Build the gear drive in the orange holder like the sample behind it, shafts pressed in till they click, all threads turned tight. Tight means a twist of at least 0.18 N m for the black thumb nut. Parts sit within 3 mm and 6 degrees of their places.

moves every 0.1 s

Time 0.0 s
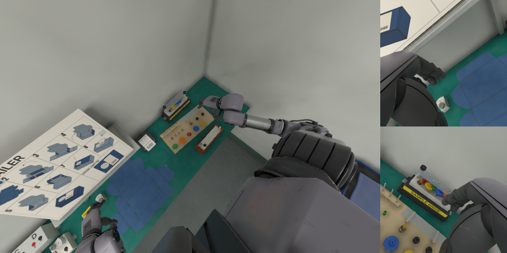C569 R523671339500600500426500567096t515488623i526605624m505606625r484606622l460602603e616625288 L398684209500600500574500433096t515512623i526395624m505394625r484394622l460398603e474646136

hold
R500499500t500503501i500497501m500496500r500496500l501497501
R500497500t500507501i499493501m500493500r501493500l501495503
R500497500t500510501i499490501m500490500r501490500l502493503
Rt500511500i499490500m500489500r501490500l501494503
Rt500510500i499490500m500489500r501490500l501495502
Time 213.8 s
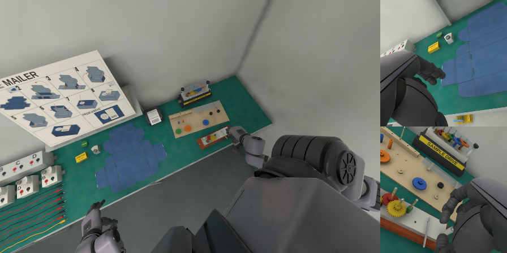C569 R564693307501600500466500594006t515532608i522561610m505543574r489540566l473537559e632612239 L402682208500600500574500433096t515512623i526395624m505394625r484394622l460398603e478644135

R499509495501483497500
R498515493502477496500
R499517492504470495500
R500517492506468495500
R500516492508468495500
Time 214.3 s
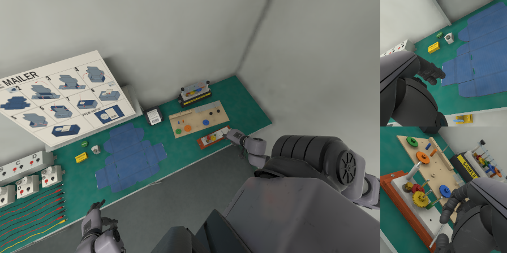C569 R564701303507599509427499568006t515532608i522561610m505543574r489540566l473537559e633611241 L402682208500600500574500433096t515512623i526395624m505394625r484394622l460398603e478644135

R500515493509468496500
R501513494511469497500
R502511496512470498500
R502510496514471498500
R501508498515473499500
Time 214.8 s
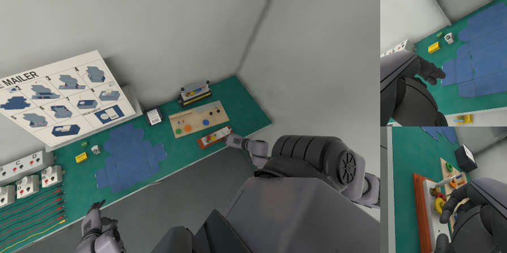C569 R564707302501594533402494520006t515532608i522561610m505543574r489540566l473537559e633611241 L402682208500600500574500433096t515512623i526395624m505394625r484394622l460398603e478644135

R502506499516475500500
R503503500517476501500
R504502500519477501500
R504500501522477501500
R504499502523479501500
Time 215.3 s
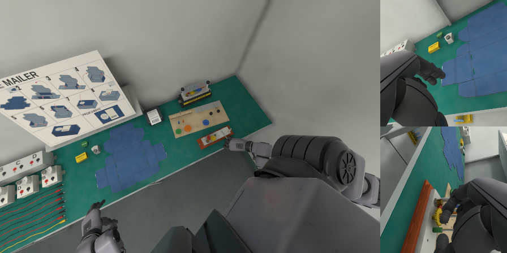C569 R565707303480578560403493477006t515532608i522561610m505543574r489540566l473537559e633611241 L402682208500600500574500433096t515512623i526395624m505394625r484394622l460398603e478644135

R505496502524480501500
R506494503525482502500
R508492503526483502500
R508490504528485502500
R510487504529487502500
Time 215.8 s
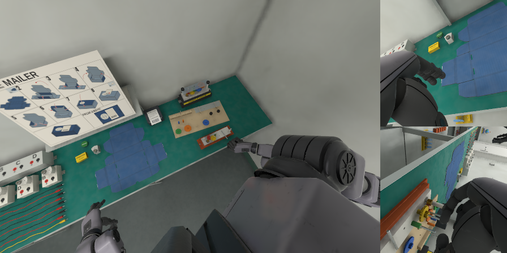C569 R568702305457544579415508449006t515532608i522561610m505543574r489540566l473537559e633611242 L402682208500600500574500433096t515512623i526395624m505394625r484394622l460398603e478644135

R510486504529489502500
R510487503525491501500
R508490502521494501500
R505499502512497501500
R501510502505499500500
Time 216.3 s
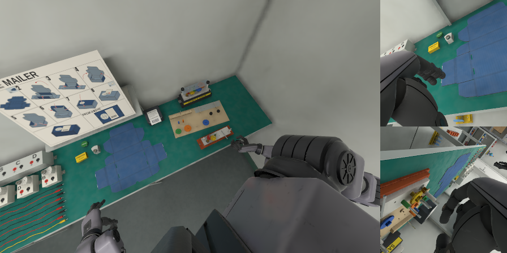C569 R571697306446514583421525444006t515532608i522561610m505543574r489540566l473537559e633612242 L402682208500600500574500433096t515512623i526395624m505394625r484394622l460398603e478644135

R498524503
R497535504
R496541504
R496541505
R496535506
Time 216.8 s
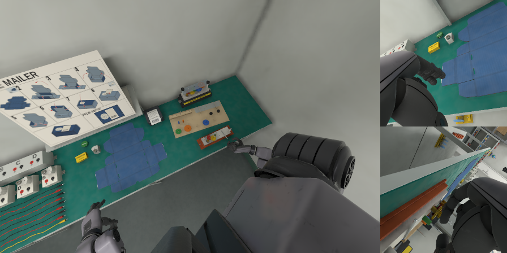C569 R570715308446514583421526445006t515532608i522561610m505543574r489540566l473537559e620627243 L402681208500600500574500433096t515512623i526395624m505394625r484394622l460398603e478644135

R496527506
R496520507
R496515506
R497509505
hold
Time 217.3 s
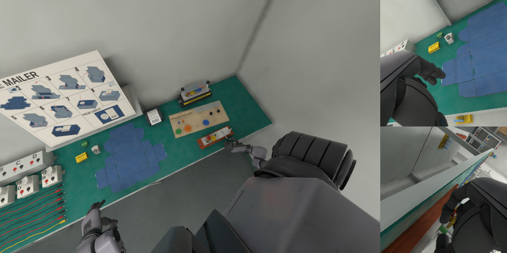C569 R568723311446514583421526445006t515532608i522561610m505543574r489540566l473537559e611636248 L402682208500600500574500433096t515512623i526395624m505394625r484394622l460398603e478644135

hold
hold
hold
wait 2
R498500503
R496500507
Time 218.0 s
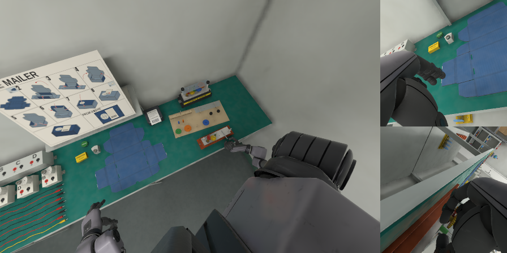C569 R567723312446514583421526445006t515532608i522561610m505543574r489540566l473537559e611636248 L402682208500600500574500433096t515512623i526395624m505394625r484394622l460398603e478644135

R495500510
R495500511t500502500i500498500
R495500510t500505500i499495500
R495499509
Rt500504500i499495500
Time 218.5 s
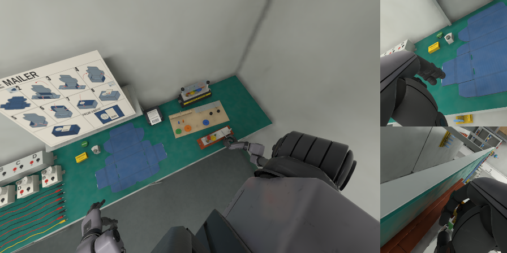C569 R565723317446514583421526445000t515536608i522557610m505543574r489540566l473537559e610638251 L402682208500600500574500433096t515512623i526395624m505394625r484394622l460398603e478644135

R499500502t500503500i499494500
Rt500503500
Rt501500500i500498499
Rt501501499i500498498
Rt501504497i500496496m500500497r500500497l500500498
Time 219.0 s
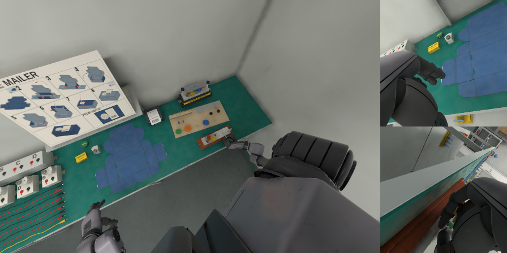C569 R565723317446514583421526445000t516537609i521553610m505543574r489540566l473537559e610638251 L402682208500600500574500433096t515512623i526395624m505394625r484394622l460398603e478644135

hold
Rt501505498i500495498m500500497r500500497l500500497
Rm500500497r500500497
Rm500500497l500500498
R500498500m500500497r500500497l500500498
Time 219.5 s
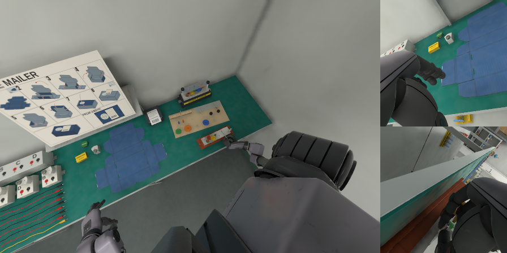C569 R565723317446514583421526445000t515538608i521552610m505543569r489540561l473537556e610638251 L402682208500600500574500433096t515512623i526395624m505394625r484394622l460398603e478644135

R500491500m500500497r500501497l500500498
R501481498
R506466492m500500497r500501498l500501498
R510455486
R513449482m500501497r500501498l500501498
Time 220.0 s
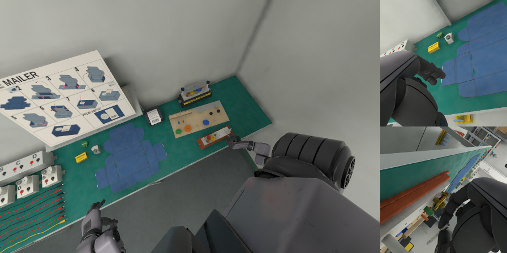C569 R567708313447515583421526445000t515538608i521552610m505544564r488542557l473538553e622627246 L402682208500600500574500433096t515512623i526395624m505394625r484394622l460398603e478644135

R512450481
R509461485
R506474490500500501500r500501499l500501499
R500490496495501501500
R495501501489503501500
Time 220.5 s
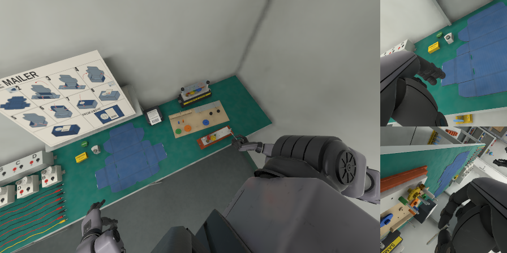C569 R570694308447519583420522444000t515538608i521552610m505544563r488543555l472539551e635609244 L402682208500600500574500433096t515512623i526395624m505394625r484394622l460398603e478644135

R491509504481505500500
R488512505475507500500
R488512505473509499500
R488510505473511499500
R489509505474512499500
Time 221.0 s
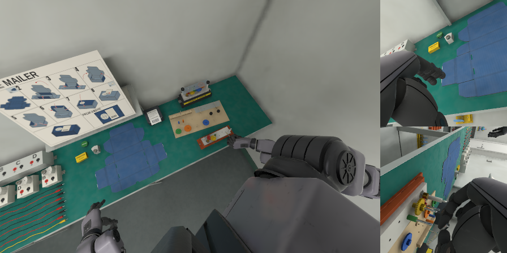C569 R565701310460554574412500452000t515538608i521552610m505544563r488543555l472539551e635609247 L402682208500600500574500433096t515512623i526395624m505394625r484394622l460398603e478644135

R491507506475513499500
R492505505476514499500
R492503505477516499500
R492502505477517499500
R492500506478518499500
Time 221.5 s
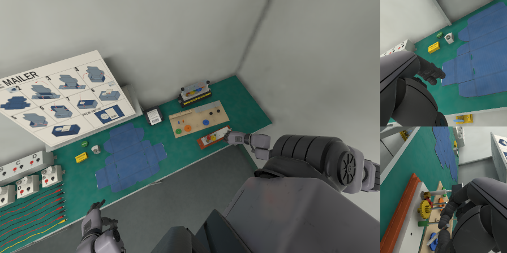C569 R561704312479582554403488480000t515538608i521552610m505544563r488543555l472539551e635610252 L402682208500600500574500433096t515512623i526395624m505394625r484394622l460398603e478644135

R493499507480520500500
R493497507481521500500
R493496506482521500500
R493494508483522501500
R493492509484524502500
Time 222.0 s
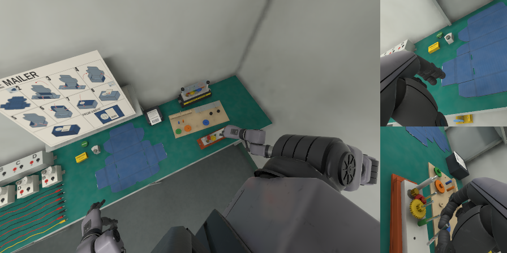C569 R558702315494596529403487522000t515538608i521552610m505544563r488543555l472539551e635611256 L402682208500600500574500433096t515512623i526395624m505394625r484394622l460398603e478644135

R494491509486525502500
R493490510487526503500
R492489511488526504500
R493487512489527505500
R494485512491527506500
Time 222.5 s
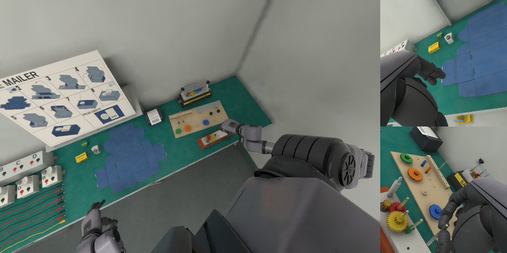C569 R555697320497600509424491565000t515538608i521552610m505544563r488543555l472539551e635611261 L402682208500600500574500433096t515512623i526395624m505394625r484394622l460398603e478644135

R494484513492528507500
R494483513493528507500
R495485512494523506500
R497489508496517505500
R499494504498510503500
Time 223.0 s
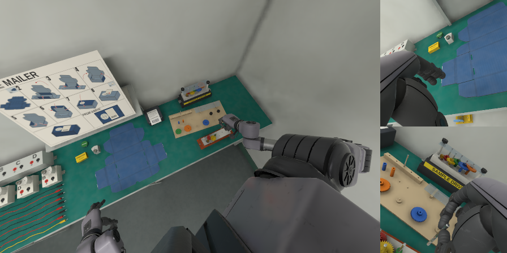C569 R553690324489599502455493589000t515538608i521552610m505544563r488543555l472539551e634611265 L402682208500600500574500433096t515512623i526395624m505394625r484394622l460398603e478644135

hold
hold
hold
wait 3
R501506498499500500500
R503512495498500500500
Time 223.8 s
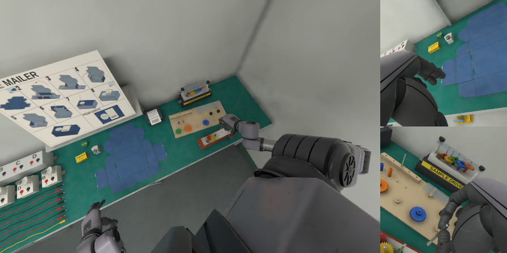C569 R553690325488599501458494590000t515538608i521552610m505544563r488543555l472539551e634612264 L402682208500600500574500433096t515512623i526395624m505394625r484394622l460398603e478644135

R504520490497500501500
R505523489496500502500
R504524490
R503524494498500501500
R501523497
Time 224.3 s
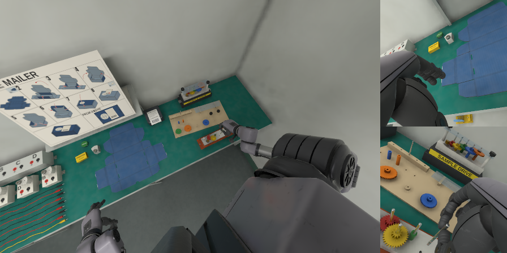C569 R555702320486599497458497591000t515538608i521552610m505544563r488543555l472539551e629619254 L402682208500600500574500433096t515512623i526395624m505394625r484394622l460398603e478644135

R500521499
R500518500
R500515500
R501509500
hold
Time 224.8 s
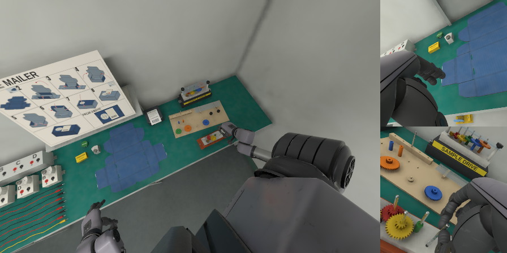C569 R555710320486599496458497591000t515538608i521552610m505544563r488543555l472539551e624625250 L402682208500600500574500433096t515512623i526395624m505394625r484394622l460398603e478644135

R500500501
hold
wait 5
R500501499
R500501499499499500500
hold
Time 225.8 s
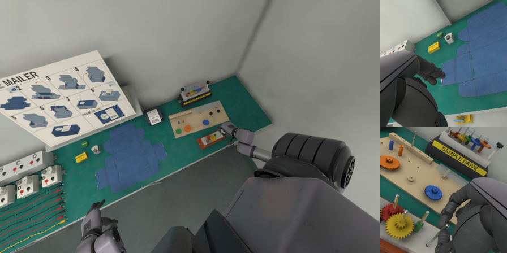C569 R555711319486599496457498590000t515538608i521552610m505544563r488543555l472539551e624625250 L402682208500600500574500433096t515512623i526395624m505394625r484394622l460398603e478644135

R499501500
hold
R500502500
hold
R500501500
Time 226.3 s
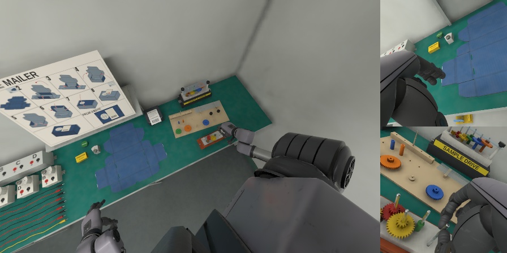C569 R555711320486599495457498590000t515538608i521552610m505544563r488543555l472539551e623626250 L402682208500600500574500433096t515512623i526395624m505394625r484394622l460398603e478644135

R500501500
R500502500
R500503500
R500504500
R500504500
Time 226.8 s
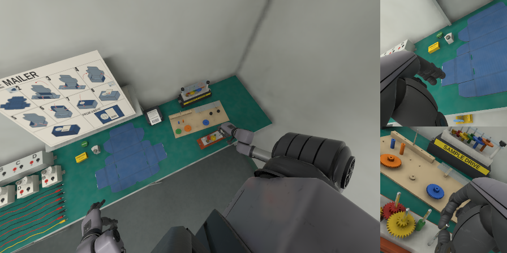C569 R555712319486599495457498590000t515538608i521552610m505544563r488543555l472539551e623626249 L402682208500600500574500433096t515512623i526395624m505394625r484394622l460398603e478644135

R500504500
R500504500
R500504500
hold
hold
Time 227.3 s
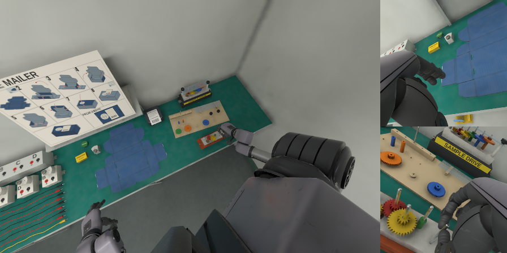C569 R555714319486599495457498590000t515538608i521552610m505544563r488543555l472539551e622627249 L402682208500600500574500433096t515512623i526395624m505394625r484394622l460398603e478644135

hold
Rt500502499i500498499
Rt500500499i500499500
Rt500499500i500501500
hold
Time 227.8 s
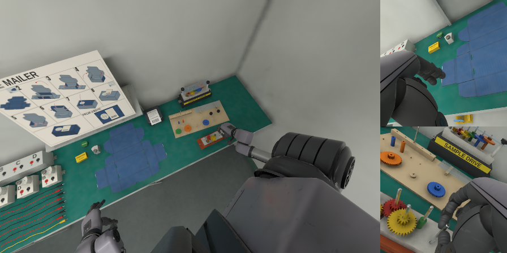C569 R555714319486599495457498590000t515536608i521553610m505544563r488543555l472539551e621627249 L402682208500600500574500433096t515512623i526395624m505394625r484394622l460398603e478644135

Rt500499500i500502500
hold
Rt501495500i501506500m500500501r500500501
Rt501493500i501509499m500499505r500498505l500499504
Rt501495500m500498507r500499505l501498505
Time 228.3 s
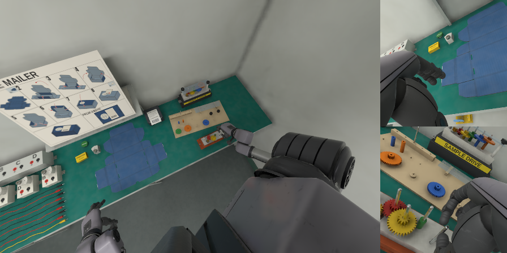C569 R555714319486599495457498590004t515532608i522559610m505544564r488543557l473539552e622627249 L402682208500600500574500433096t515512623i526395624m505394625r484394622l460398603e478644135

Rt500498500i500504500m500499507r500499505l501498505
Rm500500506r500499505l500499504
Rm500501504r500499505l500500503
Rr500499504
Rm500500501
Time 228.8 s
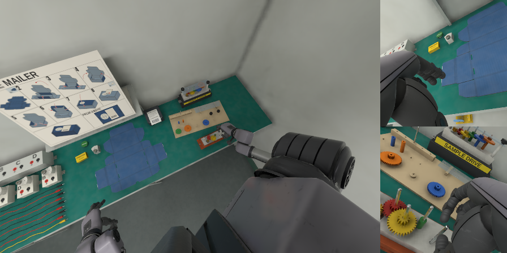C569 R555714319486599495457498590008t516530608i522563610m505544573r489540565l473537559e622627249 L402682208500600500574500433096t515512623i526395624m505394625r484394622l460398603e478644135

Rm500500501l500500501
hold
hold
R500492500
R500484500
R501481499
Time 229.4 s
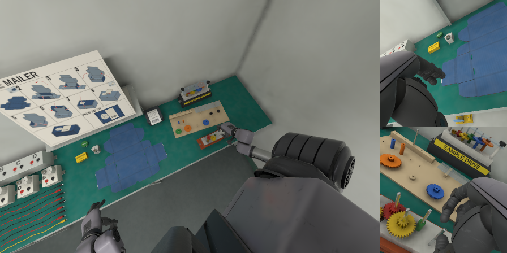C569 R555711320486599495457498590008t516530608i522563610m505543574r489540566l473537559e623626250 L402682208500600500574500433096t515512623i526395624m505394625r484394622l460398603e478644135

R502483498
R504490495
R506496492
R506502491
R505506493
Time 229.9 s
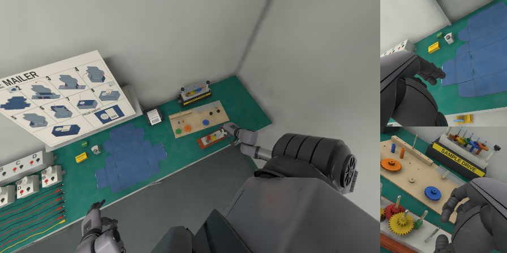C569 R557706317486599495457498590008t516530608i522563610m505543574r489540566l473537559e628620250 L402682208500600500574500433096t515512623i526395624m505394625r484394622l460398603e478644135

R503507497
R501507499
R500507500
R500507500
R502507499
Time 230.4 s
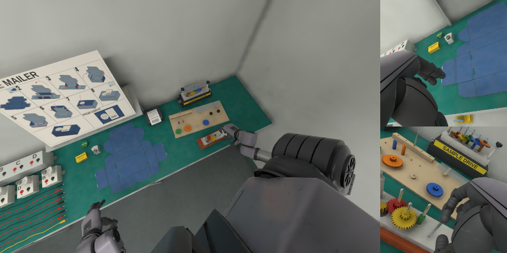C569 R557710316485599495457498590007t516530608i522561608m505543574r489540566l473537559e626622248 L402682208500600500574500433096t515512623i526395624m505394625r484394622l460398603e478644135

R502509498500500499500
R502508498i500503503
Ri500504505
Ri500504505
Ri500504506
R503505497i500505506
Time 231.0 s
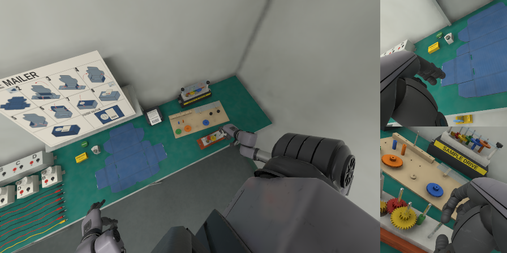C569 R557710316485599496457497590007t516530608i522561607m505543574r489540566l473537559e626623248 L402682208500600500574500433096t515512623i526395624m505394625r484394622l460398603e478644135

R503498497i500505507
R501490498t500498500i501508506
R492481502i501508504
R480474509501500499500t500498500i500504500
R465483515502499498500i500498497
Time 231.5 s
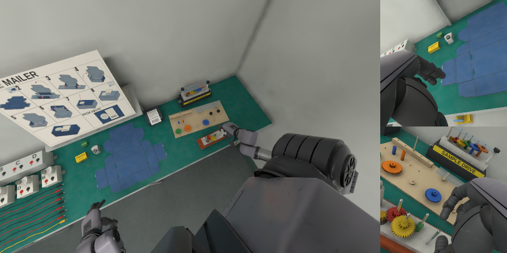C569 R555705317486599496457498590012t516529608i523569613m505543574r489540566l473537559e627621250 L402681208500600500574500433096t515512623i526395624m505394625r484394622l460398603e478644135

R454496518502498497500
R447505519501498498500
R448506519501498498500i500499499
R449506520502498497500
R448506520502498497500
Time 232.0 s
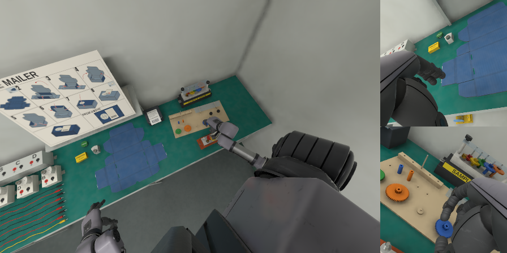C569 R530704327491600499454497589012t515528608i523566610m505543574r489540566l473537559e600643247 L402682208500600500574500433096t515512623i526395624m505394625r484394622l460398603e478644135

R448505520502498498500
R449505521502498498500
R449506521502498497500
R448506520502498497500
R449507520502498497500
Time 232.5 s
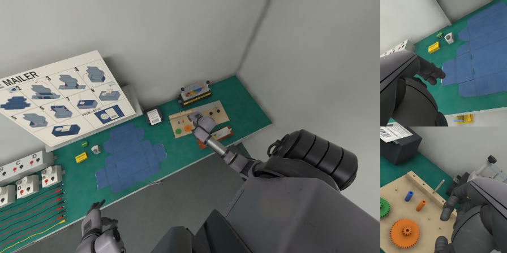C569 R503707337495600501450497587012t515528608i523566610m505543574r489540566l473537559e569653253 L402681208500600500574500433096t515512623i526395624m505394625r484394622l460398603e478644135

R451509519503498497500
R452514519
R457519516
R470519512
R482516508
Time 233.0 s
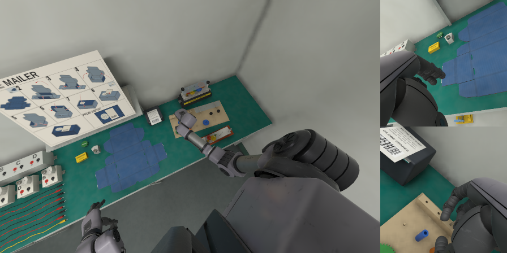C569 R481715346498600504449496586012t515528608i523566610m505543574r489540566l473537559e546652263 L402681208500600500574500433096t515512623i526395624m505394625r484394622l460398603e478644135

R493509503
hold
R500500500
hold
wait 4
R500506500
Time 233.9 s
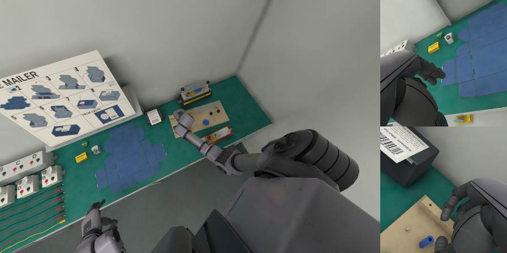C569 R479717347498600504449496586012t515528608i523566610m505543574r489540566l473537559e544651265 L402682208500600500574500433096t515512623i526395624m505394625r484394622l460398603e478644135

R500512499
R501518499
R501520500t500501500i500498500
R501519500t500504500i500495500
R500515499
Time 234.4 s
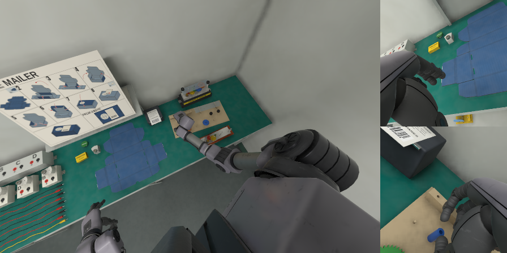C569 R479725347498600504449496586010t515529608i522564610m505543574r489540566l473537559e542651267 L402682208500600500574500433096t515512623i526395624m505394625r484394622l460398603e478644135

R500508500i500495500
Rt500502500i500495500
Rt500502500i500495500
R500500500t500503500i500495500
Rt500503500i500495500
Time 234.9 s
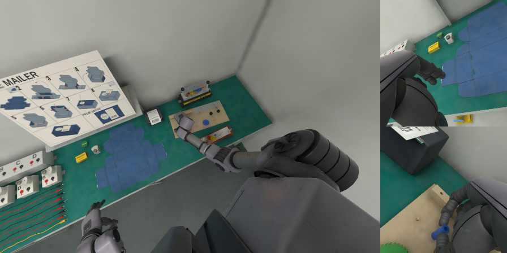C569 R479727347498600504449496586002t515533608i522556610m505543574r489540566l473537559e542651268 L402682208500600500574500433096t515512623i526395624m505394625r484394622l460398603e478644135

Rt500500499i500499499
Rt501503498i500497497m500500498r500500498l500500498
Rt501504498i500496497m500500497r500500497
R500499500m500500497l500500497
R500491500t501505498i500495498m500500497r500500497
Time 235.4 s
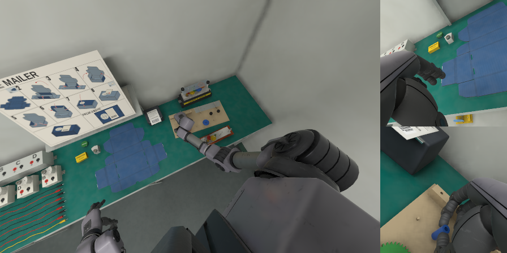C569 R479727347498600504449496586001t515533608i522555609m505544572r489540563l473537557e542651268 L402682208500600500574500433096t515512623i526395624m505394625r484394622l460398603e478644135

R502482499m500500497r500500497l500500498
R514474495m500500497l500500498
R528470490m500500497r500500497l500500498
R542474485500501500500
R549481483500502500500m500500497r500501497l500501498
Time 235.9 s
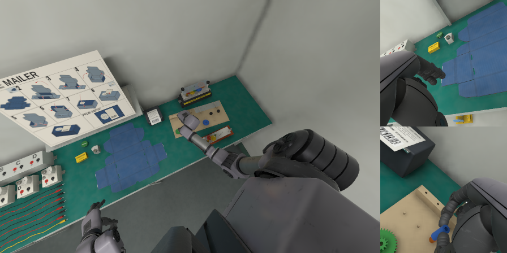C569 R486716344498600504449495586000t515534608i522555609m505544567r489540559l473537554e553653259 L402682208500600500574500433096t515512623i526395624m505394625r484394622l460398603e478644135

R552486482499503500500
R553486481m500500497r500501498l500501498
R553486481500502500500
R552486482500502499500
R554486481500503499500m500501499r500502499l500501499
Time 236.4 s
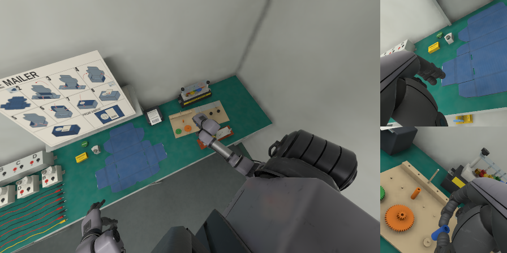C569 R516708334498600504453496588000t515534608i522555609m505544564r488542556l473538552e580651249 L402681208500600500574500433096t515512623i526395624m505394625r484394622l460398603e478644135

R552486482
R553487481500502500500
R553488482500502500500
R552492482500502500500
R550496483
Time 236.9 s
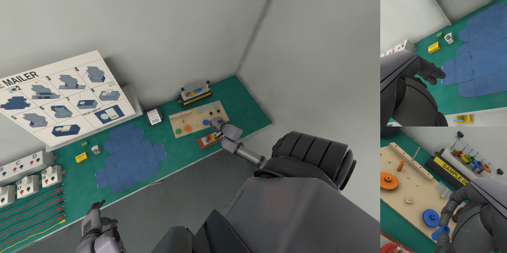C569 R543701324498600504456495590001t515534608i522555609m505545563r488543555l472539551e612635245 L402682208500600500574500433096t515512623i526395624m505394625r484394622l460398603e478644135

R539499486
R527500490
R512501495
hold
hold
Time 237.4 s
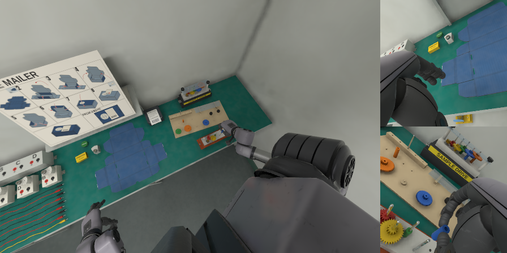C569 R555701320498600504456495590001t515534608i522555609m505545563r488543555l472539551e625624247 L402682208500600500574500433096t515512623i526395624m505394625r484394622l460398603e478644135

R500500501
hold
hold
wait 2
R500501500
R500504500500500501500
